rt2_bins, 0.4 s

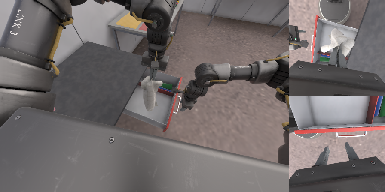R 427 -178 831, 0 0 -100, 100 0 0, 51. L 447 41 1041, -14 2 -99, 16 99 -1, 4. Base. Head 12 60. Camera 115 14 1424, 49 10 -87, 21 -98 0

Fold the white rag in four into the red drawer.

0 128 128 137 128 128 128 138 127 128 137 128 128 128 255 128 128 128 128 128
